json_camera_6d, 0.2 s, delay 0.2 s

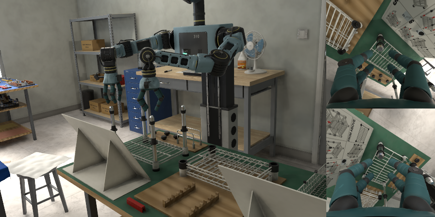R -243 -45 1503, 7 96 26, 29 -27 92, 32, tips 19 -24 131, 19 24 131, -19 24 131, -19 -24 131. L -50 -6 1315, 6 96 26, -99 3 14, 32, tips 19 24 131, 19 -24 131, -19 -24 131, -19 24 131. Base. Camera 627, -7 -96 -26
{"right": {"position": [-0.243, -0.045, 1.503], "rotation": [-0.955, -0.012, 0.298, 0.290, -0.273, 0.917], "gripper": 0.032, "thumb": [0.019, -0.024, 0.131], "index": [0.019, 0.024, 0.131], "middle": [-0.019, 0.024, 0.131], "ring": [-0.019, -0.024, 0.131]}, "left": {"position": [-0.050, -0.006, 1.315], "rotation": [-0.122, 0.271, -0.955, -0.990, 0.030, 0.135], "gripper": 0.032, "thumb": [0.019, 0.024, 0.131], "index": [0.019, -0.024, 0.131], "middle": [-0.019, -0.024, 0.131], "ring": [-0.019, 0.024, 0.131]}, "base": [0.000, 0.000, 0.000]}

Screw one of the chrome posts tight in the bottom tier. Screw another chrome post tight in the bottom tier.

{"right": {"position": [-0.241, -0.018, 1.511], "rotation": [-0.955, -0.012, 0.298, 0.290, -0.273, 0.917], "gripper": 0.033, "thumb": [0.019, -0.024, 0.131], "index": [0.019, 0.024, 0.131], "middle": [-0.019, 0.025, 0.131], "ring": [-0.019, -0.024, 0.131]}, "left": {"position": [-0.047, 0.020, 1.323], "rotation": [-0.122, 0.271, -0.955, -0.990, 0.029, 0.135], "gripper": 0.032, "thumb": [0.019, 0.024, 0.131], "index": [0.019, -0.024, 0.131], "middle": [-0.019, -0.024, 0.131], "ring": [-0.019, 0.024, 0.131]}, "base": [0.000, 0.000, 0.000]}
